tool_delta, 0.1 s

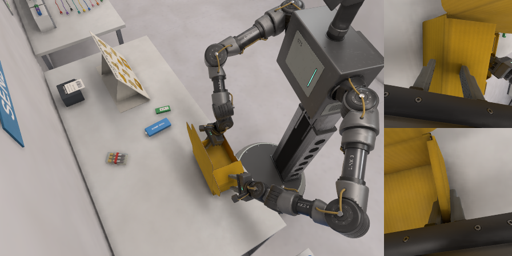R 71 1260 709, -38 91 -14, -39 -2 92, 9. L 181 1191 481, -45 73 51, -14 -62 77, 45. Base. Camera 1289, 0 84 54, 100 0 0

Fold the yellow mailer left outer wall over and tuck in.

R499498500498502497491 L499503518518500499501 B500500500
